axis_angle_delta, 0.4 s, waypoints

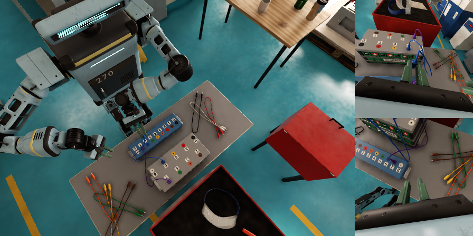R 367 -256 189, 37 28 -89, 62 -79 1, 19. L 410 -70 230, 83 -14 -53, -17 -99 0, 11. Base. Camera 734 -133 1149, -29 26 -92, 63 77 2

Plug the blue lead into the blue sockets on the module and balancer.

right position: 0.0 0.0 -0.1; rotation: -0.15 0.87 -0.48 0.1
left position: -0.7 0.0 -10.8; rotation: 0.04 1.00 -0.05 0.4; gripper: 0.0
base: 0.0 0.0 0.0
